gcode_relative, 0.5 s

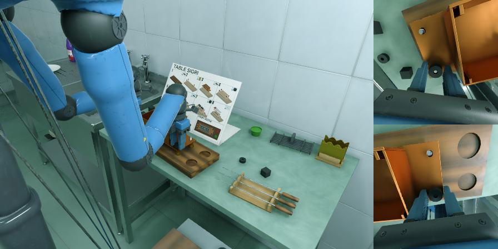R 459 -112 83, 0 0 -100, -13 -99 0, 35. L 512 168 83, 0 0 -100, -62 -79 0, 34. Base. Camera -246 -651 704, 70 49 -51, 57 -82 0

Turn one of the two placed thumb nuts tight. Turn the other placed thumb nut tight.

T1 G91 G1 X0.0 Y0.0 Z0.0 A0.0 B0.0 C-5.7 S14.6
T2 G91 G1 X-0.6 Y0.6 Z-0.3 A0.0 B0.0 C-5.5 S15.5
